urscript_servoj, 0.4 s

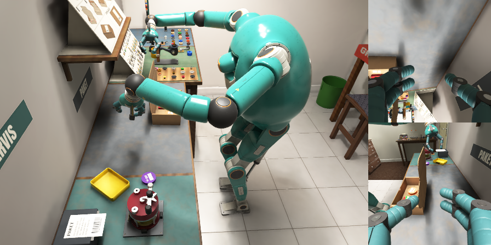R joints 59 70 -38 68 147 -82 1, 532 -276 248, 2 93 -36, 100 -2 2, 33, tips 0 -26 146, 12 24 146, -12 25 147. L joints 74 68 -51 87 101 -63 -146, 595 218 202, 27 -50 -82, 96 13 24, 49, tips 0 34 145, 12 -32 146, -12 -32 147. Torso joints 454. Base. Camera 410 1077 838, -4 -77 -63, -100 5 0
servoj([1.0267, 1.2256, -0.6599, 1.1875, 2.5607, -1.4306, 0.0224]) # right
rq_move(187) # right
set_thumb([0.000, -0.026, 0.146]) # right
set_index([0.012, 0.024, 0.146]) # right
set_middle([-0.012, 0.025, 0.147]) # right
servoj([1.2914, 1.1879, -0.8837, 1.5209, 1.7642, -1.1044, -2.5447]) # left
rq_move(156) # left
set_thumb([0.000, 0.034, 0.145]) # left
set_index([0.012, -0.032, 0.146]) # left
set_middle([-0.012, -0.032, 0.147]) # left
set_torso([0.454])
set_base([0.000, 0.000, 0.0000])

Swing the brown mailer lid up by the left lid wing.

servoj([1.0098, 1.2457, -0.6507, 1.2252, 2.5697, -1.4140, 0.0261]) # right
set_index([0.012, 0.025, 0.146]) # right
servoj([1.2840, 1.2066, -0.8794, 1.5522, 1.7628, -1.0963, -2.5302]) # left
rq_move(155) # left
set_thumb([0.000, 0.033, 0.145]) # left
set_index([0.012, -0.032, 0.147]) # left
set_middle([-0.012, -0.032, 0.146]) # left
set_base([-0.017, 0.003, -0.0114])
